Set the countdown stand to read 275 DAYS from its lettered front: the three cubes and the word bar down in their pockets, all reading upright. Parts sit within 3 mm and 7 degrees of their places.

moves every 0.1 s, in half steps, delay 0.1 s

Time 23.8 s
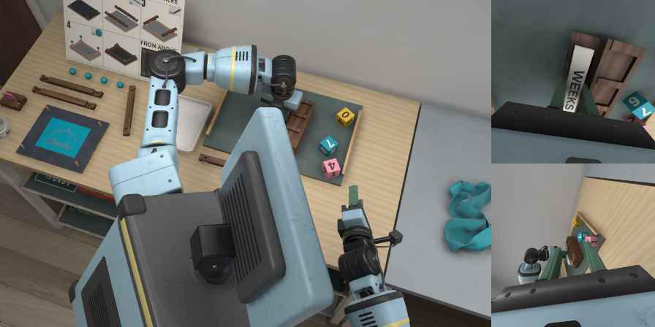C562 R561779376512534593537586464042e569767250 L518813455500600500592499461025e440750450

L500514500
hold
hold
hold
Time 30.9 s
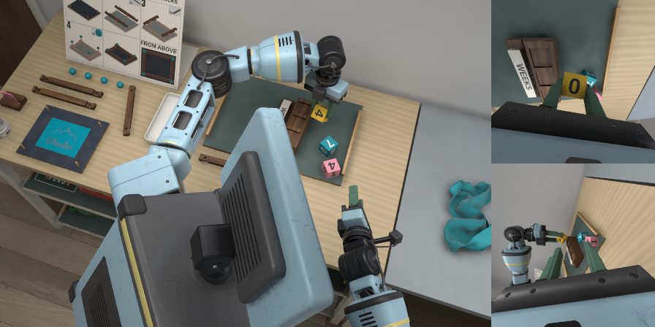C562 R561779376512534593537586464042e569767250 L546794447499598482581490442039e470746446

L453502479469492523500e499504501
L455504477469492523500
L458508480469492523500
L462512481469492523500
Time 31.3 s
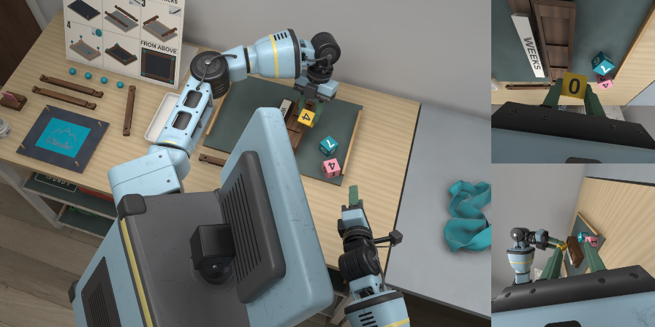C562 R561779376512534593537586464042e569767250 L535794442485590459586492450039e468747446

L469512483469492523500
L473512484469492523500
L479512487470492521500
L484512490472492520500e523510492
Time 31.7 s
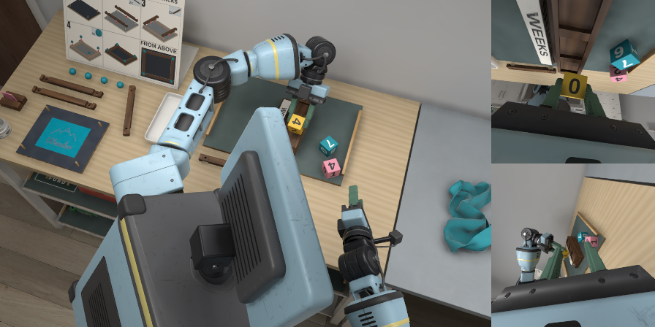C562 R561779376512534593537585464042e569767250 L528797439474574439590496457039e470752445

L490510493480496514500e520496492
L494508497490498507500e513494496
L499506499
L500506500
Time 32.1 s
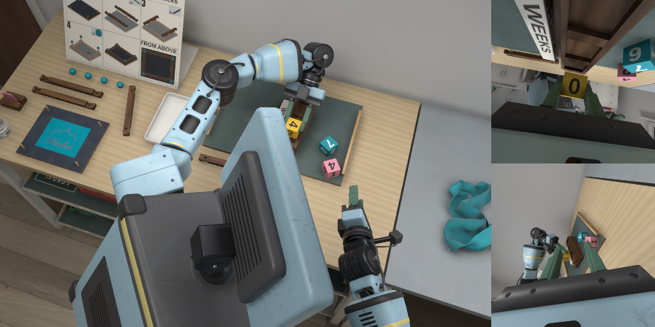C562 R561779376512534593537586464042e569767250 L526799437469561427592500460039e474753444

hold
hold
hold
L496502499
L494504497
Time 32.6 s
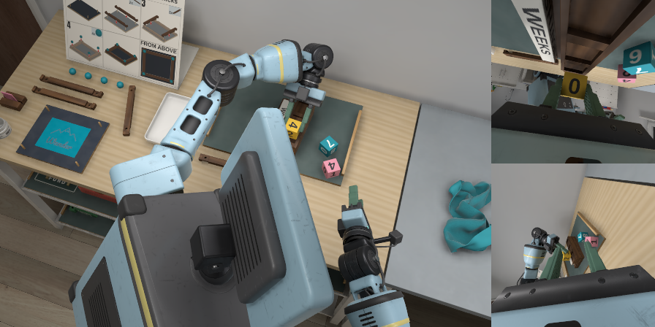C562 R561779376512534593537586464042e569767250 L526800437469561427592500461039e474753444

L496508499
L497512500
L500520500
L500524500
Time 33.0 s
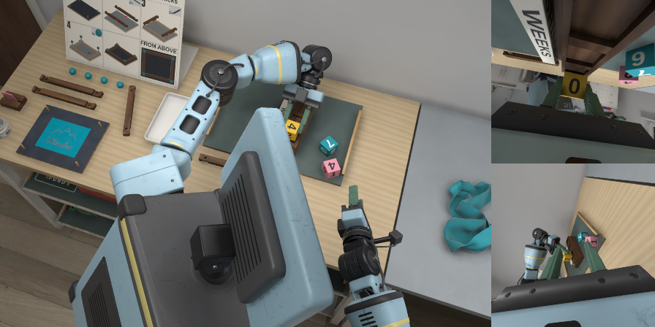C562 R561779376512534593537586464042e569767250 L525802437469561427592500461039e473754444

L500520500
L501512499
L501506499
hold
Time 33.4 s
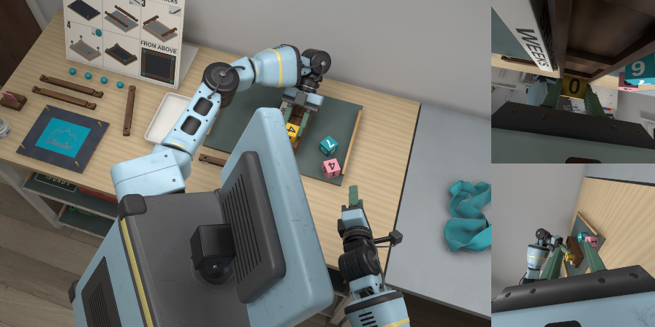C562 R561779376512534593537585464042e569767250 L525806437469561427592500461039e474755444

hold
hold
L500502500500500500510
L500502500500500500507
L500500500
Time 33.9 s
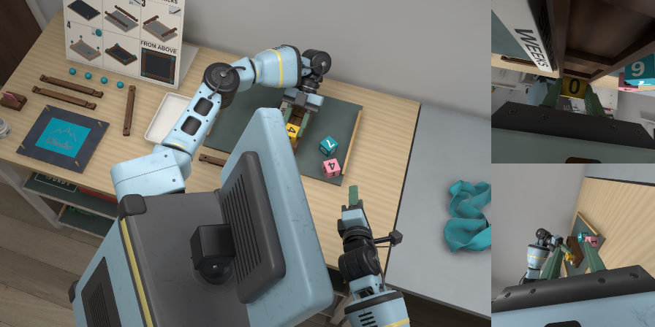C562 R561779376512534593537586464042e569767250 L525806437469561427592500461047e474756444

hold
L500494503
L503486506
L504476510
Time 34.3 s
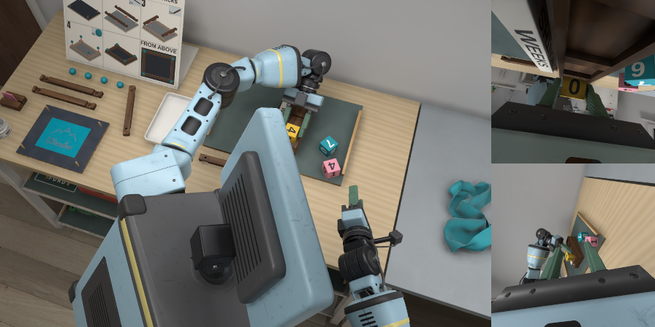C562 R561779376512534593537586464042e569767250 L525806437469561427592500461046e474755444

L506468514e517466494
L508462517e531446489
L511458517503498500500e525452489
L513462513506494500500e511468494
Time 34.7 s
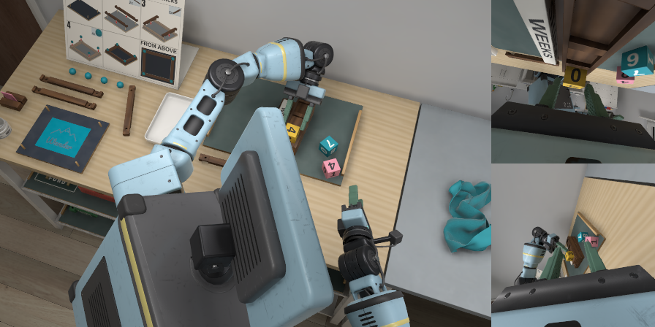C562 R561779377512534593537585464042e569767250 L526799440469561427592500461046e478749442

L516476501511488500500e492472503
L521490487518480499500
L530500473524476499500
L537504463525474500500
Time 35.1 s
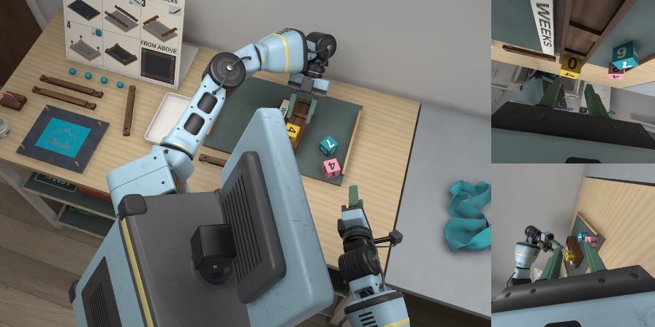C562 R561779377512534593537586464042e569767250 L530794440475567430595503469046e476742443

L543504455525474500500
L544504453525474497500
L544506451525474497500
L544508451527472499520
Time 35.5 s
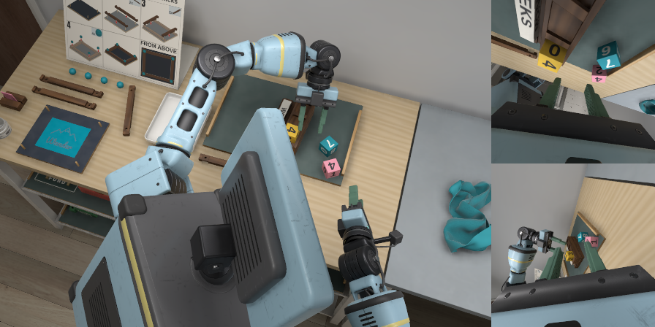C562 R561779376512534593537586464042e569767250 L538795431488580441599506489046e471736444

L545512452527472499500
L544518453527474499500
L538524459525474500500e517490492
L533528468524474499500e517502494
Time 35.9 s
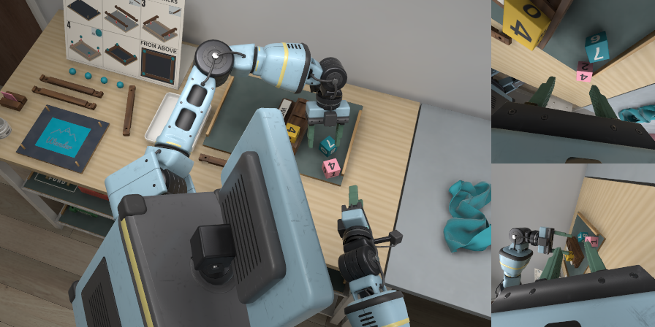C562 R561779376512534593537586464042e569767250 L548797420500590457599505510066e472732443

L524530476521478499500e514500494
L516524485518482499500e511496494
L510516493511488497500e507494496
L504512496504496499500
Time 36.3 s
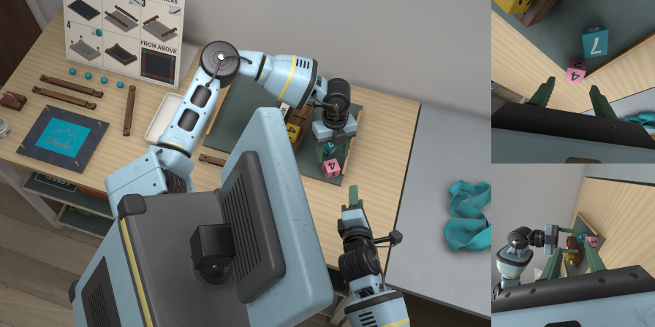C562 R561779376512534593537586464042e569767250 L553803415506596473596501527066e475731441

hold
hold
hold
L499510501
L499522501
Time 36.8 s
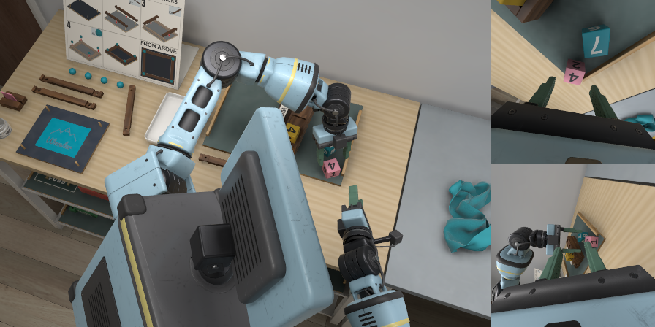C562 R561779376512534593537586464042e569767250 L554805414507597475596500529066e476731441

L500536500501500499500
L500542497
L501540496
L501536496500502500486
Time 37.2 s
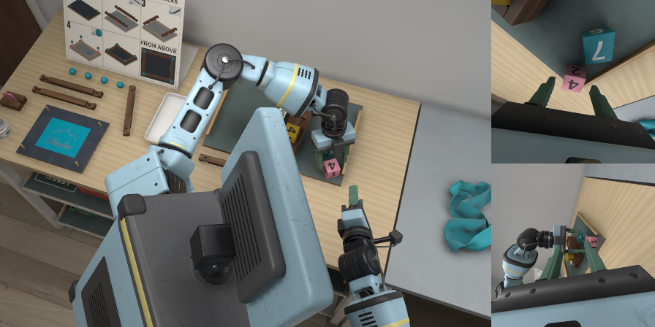C562 R561779376512534593537585464042e569767250 L554811414508597476596499529066e477734441

L503526497
L501516499500500500500
hold
hold
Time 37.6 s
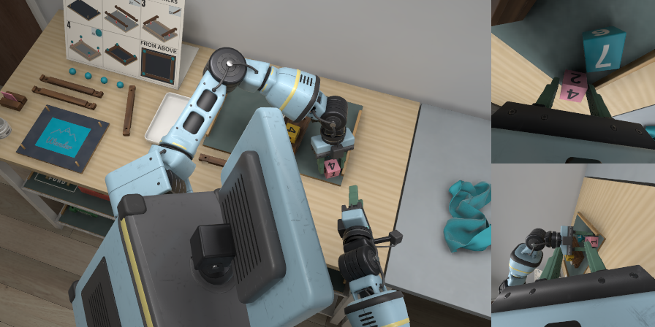C562 R561779376512534593537585464042e569767250 L554817413508597476596499528052e478737441

L500500500500500500460
L500500500500500500460
L500500500500500500460
hold
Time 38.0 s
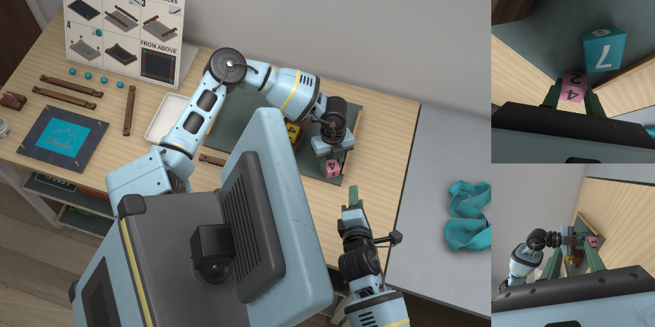C562 R561779376512534593537586464042e569767250 L554817413508597476596499528039e478737441

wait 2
L500490500
L499476501
L497452506500494500500
L493434516500486500500
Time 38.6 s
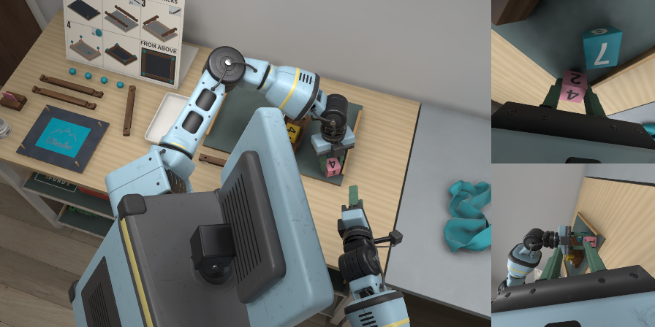C562 R561779376512534593537586464042e569767250 L554814414508597476596499529039e478736441

L487432532500476500500
L480440551500466500500
L471454571499462501500
L466470582499462501500e439516521
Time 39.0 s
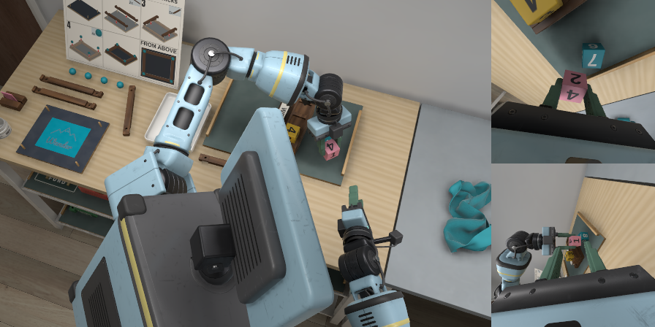C562 R561779376512534593537586464042e569767250 L551800422513597478588499548039e469731443

L463486588500460500500e439528521
L460496593500460500500
L463500593500462500500
L463504590500462500500
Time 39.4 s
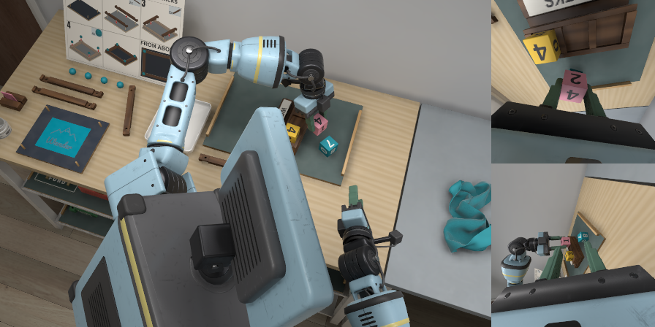C562 R561779377512534593537586464042e569767250 L543797442519596482570500571039e456735448

L467508580501460501500
L471512568500462503500
L480514551500468500500
L487512535500474500500
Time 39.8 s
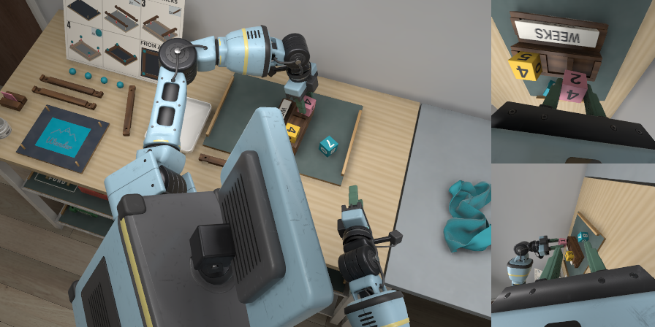C562 R561779376512534593537586464042e569767250 L536799458523597488547500588039e449738449

L493508518
L497506506500496500500
hold
hold
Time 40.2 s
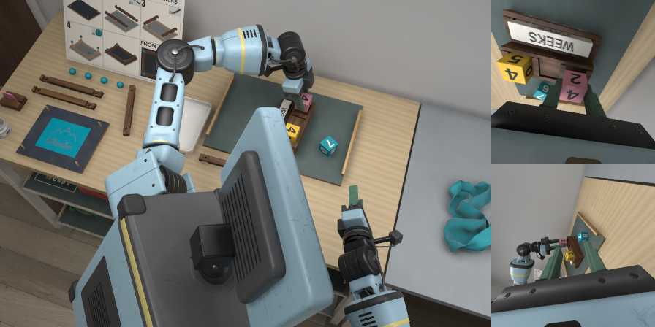C562 R561779376512534593537586464042e569767250 L535801462524597490539500592039e447739449

hold
L503502500
L503504500
L501508501
L500512500
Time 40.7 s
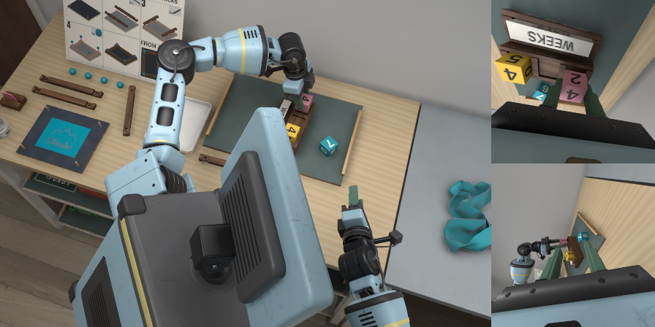C562 R561779376512534593537586464042e569767250 L535801462524597490539500592039e447739449

L500516500
L503516500
L503514500
L500512500
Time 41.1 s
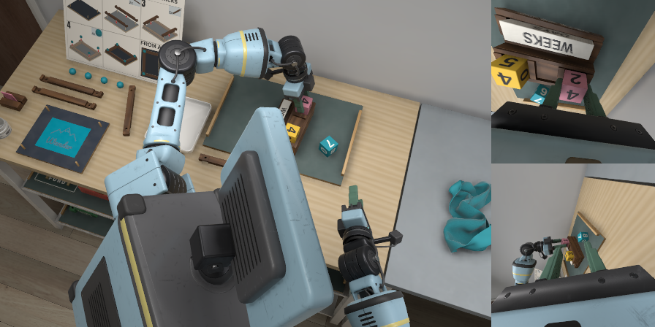C562 R561779376512534593537585464042e569767250 L536805462524597490539500592039e448740449

hold
L500502500
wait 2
L500502500500500500510
L500502500500500500507
